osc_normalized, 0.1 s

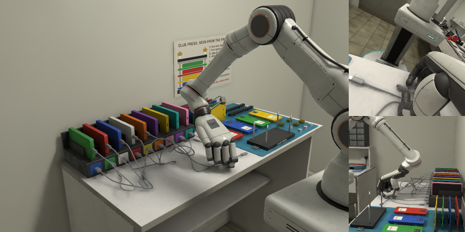R 504 30 -1, -9 -8 -99, -98 16 8, 6, tips 25 47 153, 25 87 156, 9 62 103, -14 58 92, -31 56 82. Base. Camera -288 748 572, 79 -51 -34, -55 -84 -2

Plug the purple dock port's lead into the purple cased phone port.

[0.000, 0.000, 0.000, 0.000, 0.000, 0.000, 0.84, 0.000, 0.000, 0.000, 0.000, 0.000, 0.000, 0.000, 0.000, 0.000, 0.000, 0.000, 0.000, 0.000, 0.000, 0.000, 0.000, 0.000, 0.000]
